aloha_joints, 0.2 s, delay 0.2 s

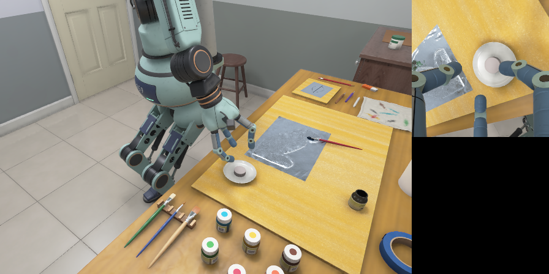R joints -65 39 112 60 19 63, 88 524 781, -27 41 -87, 49 -72 -49, 56, tips 0 -36 146, 31 18 147, -31 18 147. Torso joints 204. Camera 534 848 1221, -57 -57 -60, -72 70 2
[-1.128, 0.672, 1.956, 1.041, 0.329, 1.092, 0.39, 0.000, -0.036, 0.146, 0.031, 0.018, 0.147, -0.031, 0.018, 0.147, 0.204]

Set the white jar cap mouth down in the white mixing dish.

[-1.099, 0.580, 1.999, 0.934, 0.370, 1.182, 0.39, 0.000, -0.036, 0.146, 0.031, 0.018, 0.147, -0.031, 0.019, 0.146, 0.204]
